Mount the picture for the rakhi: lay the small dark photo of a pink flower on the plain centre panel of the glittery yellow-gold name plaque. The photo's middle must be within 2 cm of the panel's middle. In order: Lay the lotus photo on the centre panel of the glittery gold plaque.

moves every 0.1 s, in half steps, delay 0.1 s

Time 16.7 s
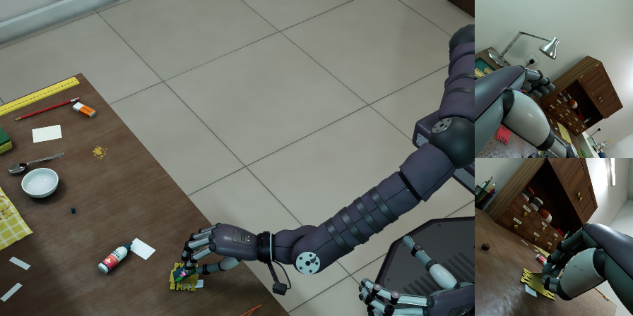C546 R469834498426567504433426503004t515531640i522550641m504552640r487550636l472553621e597763519 L558769453422493562562509578114t515524637i521391641m504391641r487390636l472389618e658703472

R541478500498502491500r500508500l500506499
R557464500498500486500e540434501
R567450499500500484500e549418506
R571430498500500484500
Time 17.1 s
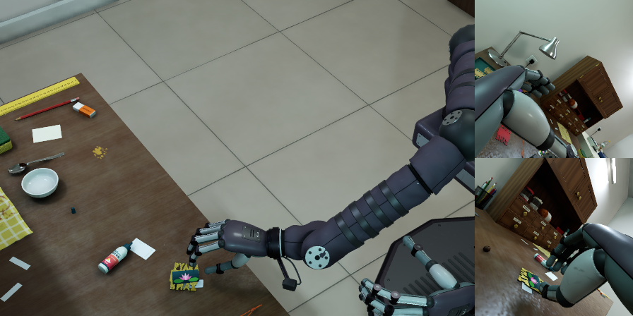C546 R476831498429570504430428504027t515521640i521563640m504563640r487563636l472565621e602756519 L558769453422493562562509578114t515524637i521391641m504391641r487390636l472389618e658703472

R570416499500500484500
R562408500499500483500
R554410502499500483500
R540426501499500483500
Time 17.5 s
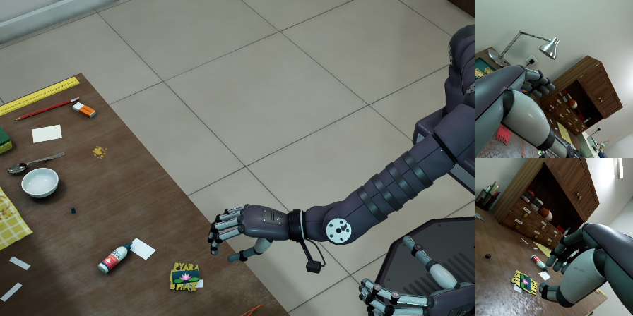C546 R488818497435576503424435504028t515520640i521563640m504563640r487564636l472566621e610738523 L558769453422493563562509578114t515524637i521391641m504391641r487390636l472389618e658703472

R525444502498500486500
R514468501499500490500e492456528
Re495482512
hold
